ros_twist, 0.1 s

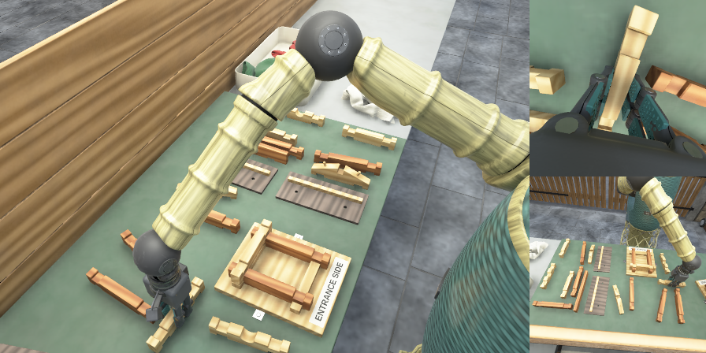R 652 271 28, 0 0 -100, 99 14 0, 23. Base. Camera 231 499 880, 42 -57 -70, -81 -59 -1

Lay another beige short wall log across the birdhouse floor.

twist: {linear: {x: 0.000, y: 0.000, z: 0.129}, angular: {x: 0.00, y: 0.00, z: 0.00}}
gripper: {position: 0.000}
cmd_vel: {linear: {x: 0.000, y: 0.000}, angular: {z: 0.00}}
